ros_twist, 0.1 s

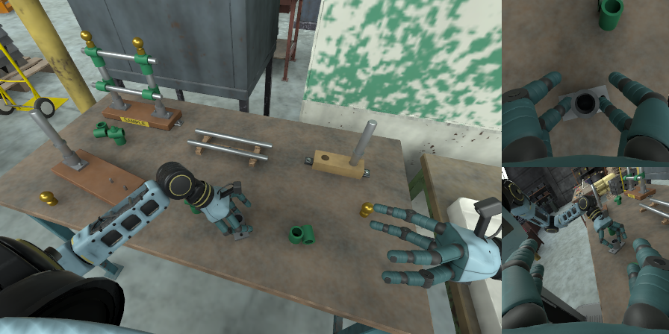R 365 -104 245, -12 98 -15, 90 5 -44, 112, tips 19 -66 131, 19 66 131, -19 66 131, -19 -66 131. L 405 178 47, 28 -55 -79, -89 -45 0, 56, tips 19 36 131, 19 -37 131, -19 -23 130, -19 23 131. Base. Camera 124 31 610, 61 26 -75, 40 -92 0

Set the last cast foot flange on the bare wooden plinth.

right_twist: {linear: {x: 0.000, y: 0.000, z: 0.000}, angular: {x: 0.00, y: 0.00, z: 0.00}}
right_gripper: {position: 0.112}
right_thumb: {thumb_x: 0.000, thumb_y: 0.000, thumb_z: 0.000}
right_index: {index_x: 0.000, index_y: 0.000, index_z: 0.000}
right_middle: {middle_x: 0.000, middle_y: 0.000, middle_z: 0.000}
right_ring: {ring_x: 0.000, ring_y: 0.000, ring_z: 0.000}
left_twist: {linear: {x: 0.028, y: 0.012, z: 0.110}, angular: {x: 0.00, y: 0.00, z: 0.09}}
left_gripper: {position: 0.056}
left_thumb: {thumb_x: 0.000, thumb_y: 0.000, thumb_z: 0.000}
left_index: {index_x: 0.000, index_y: 0.000, index_z: 0.000}
left_middle: {middle_x: 0.000, middle_y: 0.000, middle_z: 0.000}
left_ring: {ring_x: 0.000, ring_y: 0.000, ring_z: 0.000}
cmd_vel: {linear: {x: 0.000, y: 0.000}, angular: {z: 0.00}}
